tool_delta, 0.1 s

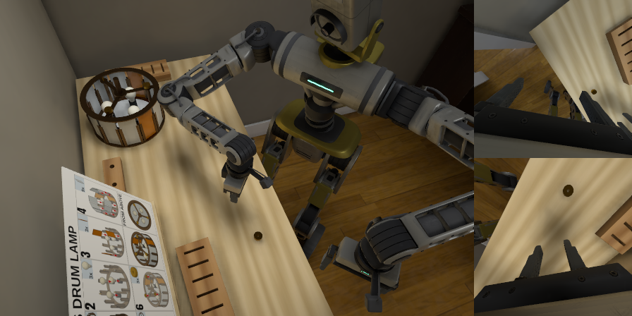R 31 849 483, 0 100 1, -35 0 -94, 42. L 274 727 206, 0 100 0, -90 0 45, 110. Base. Camera 969, 3 81 58, 100 -4 0

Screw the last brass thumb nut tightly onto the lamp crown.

R545527531500501485500 L500500500500500500500 B500500500
